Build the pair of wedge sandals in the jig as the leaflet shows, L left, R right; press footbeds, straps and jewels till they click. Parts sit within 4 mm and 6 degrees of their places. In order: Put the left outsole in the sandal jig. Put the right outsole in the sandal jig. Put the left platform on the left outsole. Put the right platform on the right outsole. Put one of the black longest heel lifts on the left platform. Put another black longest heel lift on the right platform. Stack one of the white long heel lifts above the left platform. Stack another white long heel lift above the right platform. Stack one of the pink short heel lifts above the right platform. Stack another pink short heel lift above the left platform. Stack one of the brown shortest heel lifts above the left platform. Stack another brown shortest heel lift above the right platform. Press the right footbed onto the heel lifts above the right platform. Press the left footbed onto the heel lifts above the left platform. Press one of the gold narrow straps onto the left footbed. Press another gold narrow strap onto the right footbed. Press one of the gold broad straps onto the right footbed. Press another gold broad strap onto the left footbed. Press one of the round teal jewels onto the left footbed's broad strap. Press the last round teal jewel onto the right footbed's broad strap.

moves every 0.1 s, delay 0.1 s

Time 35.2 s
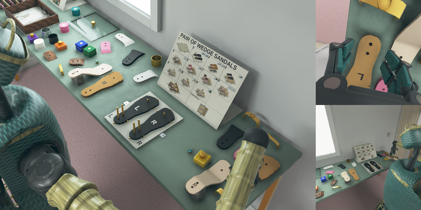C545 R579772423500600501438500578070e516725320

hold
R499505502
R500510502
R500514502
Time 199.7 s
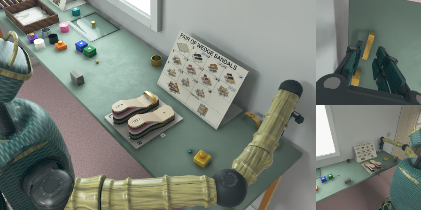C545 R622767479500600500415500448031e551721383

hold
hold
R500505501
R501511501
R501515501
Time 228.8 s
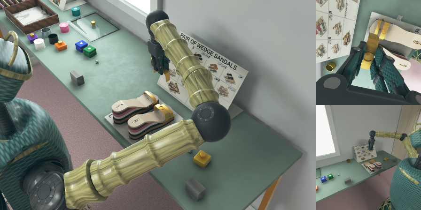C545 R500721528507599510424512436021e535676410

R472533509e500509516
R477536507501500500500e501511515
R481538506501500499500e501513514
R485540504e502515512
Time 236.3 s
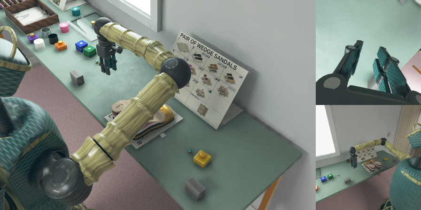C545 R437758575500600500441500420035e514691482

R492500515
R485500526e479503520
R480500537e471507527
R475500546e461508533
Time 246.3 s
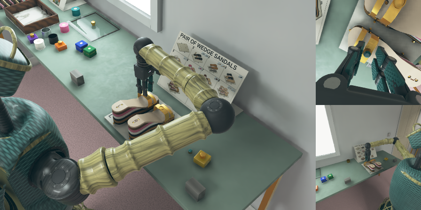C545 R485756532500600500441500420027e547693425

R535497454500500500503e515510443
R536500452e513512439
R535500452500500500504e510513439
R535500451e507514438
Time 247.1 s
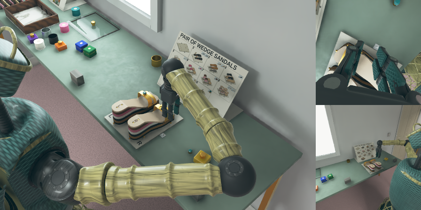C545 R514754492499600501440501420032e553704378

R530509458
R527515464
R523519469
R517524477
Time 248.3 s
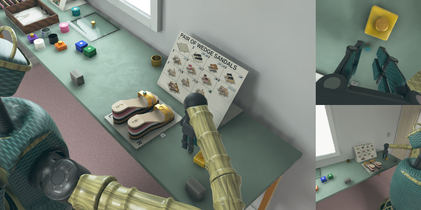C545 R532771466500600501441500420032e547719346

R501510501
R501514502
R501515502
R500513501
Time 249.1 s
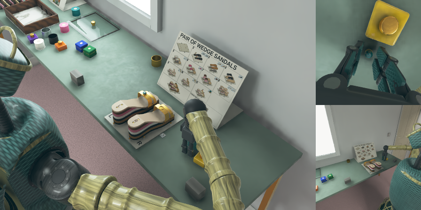C545 R533780466501600500441501420032e547721346

hold
hold
R499499501500500500490
hold
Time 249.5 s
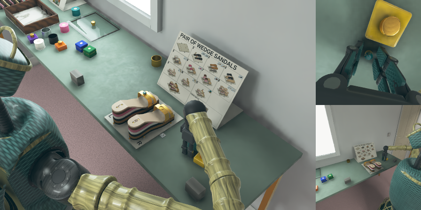C545 R533781466501600501441501420032e547721346

hold
hold
R500500500500500500484
hold
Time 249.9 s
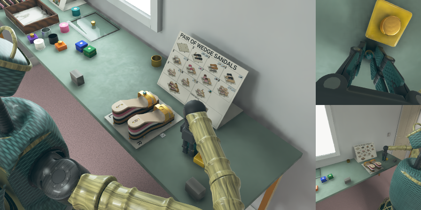C545 R533781467501600501441501420022e547721347

hold
hold
hold
hold
R499492500e500502501
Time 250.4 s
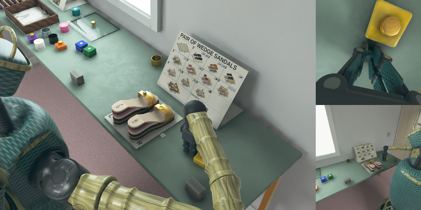C545 R533781466500600501441501420013e547721346

R499483501
R497473503
R493465509
R485463521
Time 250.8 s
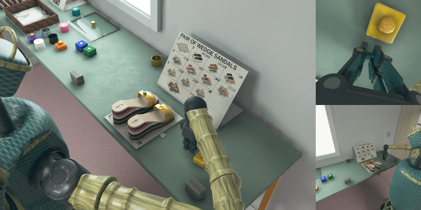C545 R533775467500600501441501420013e547720347

R477467533
R471475541e510477550
R469483544e509481553
R468491546e506480556
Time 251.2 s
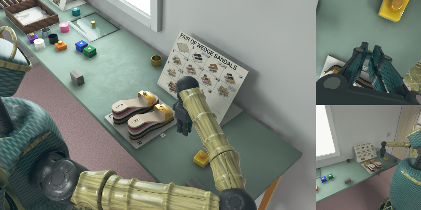C545 R522760483501600500441500420013e552709369

R468495546e503482557
R469497544e501485553
R472499540e499488548
R477500533e498491539
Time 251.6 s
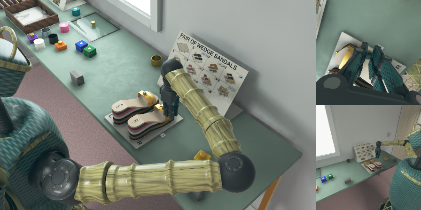C545 R510758500501600500440500420013e553703387

R481501527e497494532
R488502518
R493504510
hold
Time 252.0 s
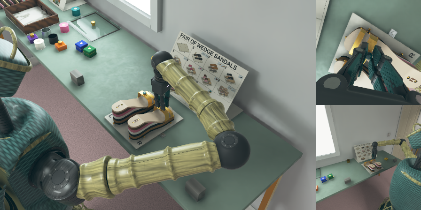C545 R502758513501600500441500420013e552699403

R499501501500500501500
hold
hold
R501502500
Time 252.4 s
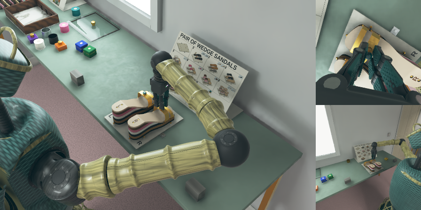C545 R502759513500600500441500420013e552699404

R501504500
R501506501
R500506501
R500504500
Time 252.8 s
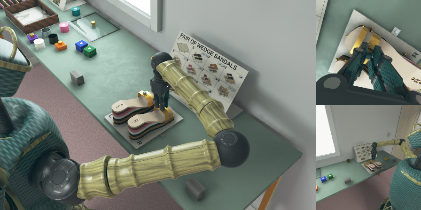C545 R502761513500600500441500420013e553700404

R500501500501500500500
hold
hold
R499502500
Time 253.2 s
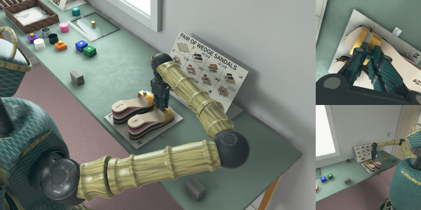C545 R502761513499600501441500420013e553700403

R499503500
R500506500
R500508500
R500511500
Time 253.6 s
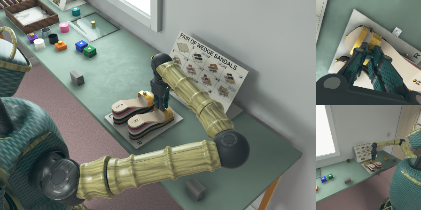C545 R502762513500600501441501420013e553700403

R500512500
hold
R500513500
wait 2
R500506500e501506502
R500501500499500500514
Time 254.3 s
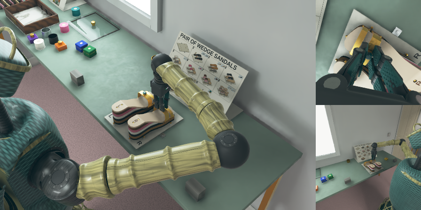C545 R502762513500600501441501420013e553700403

R500500500
hold
hold
R499498500
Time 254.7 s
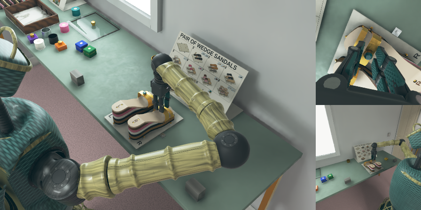C545 R502762513500600500441500420028e553701404

R499491500
R499481500
R498467499
R496456498500500500532e496484498
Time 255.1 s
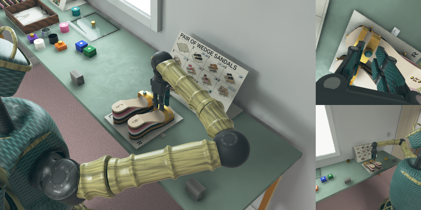C545 R502758513500600501441500420028e552699403

R491451493e495483497
R486453488499500500540e495481494
R483459486499500500540e494481496
R483469486499500500539e495485496
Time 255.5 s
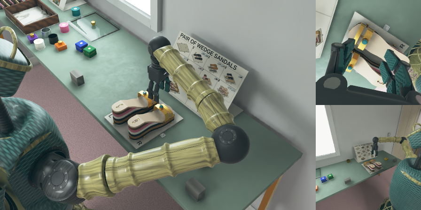C545 R499738510500600501440500420073e550691401

R487479489e497490497
R492486493
R495493497500500500500
R498499499
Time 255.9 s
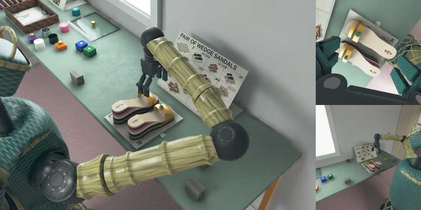C545 R493727505500600500440500420112e549685400

hold
hold
hold
hold
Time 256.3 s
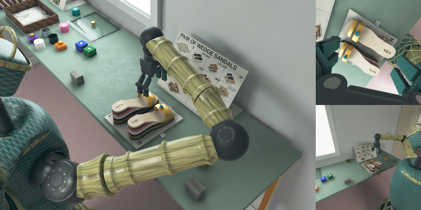C545 R493727505500600500440500420112e549686399

hold
hold
hold
hold
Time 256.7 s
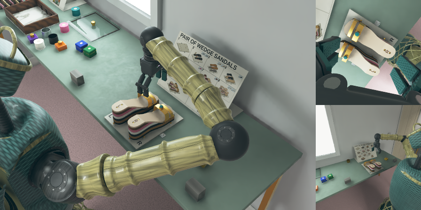C545 R493727505500600500440500420112e549686400

hold
hold
hold
hold
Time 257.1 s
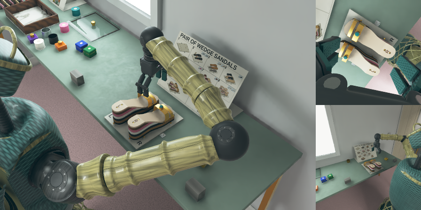C545 R493727505500600500440500420112e549686400

done
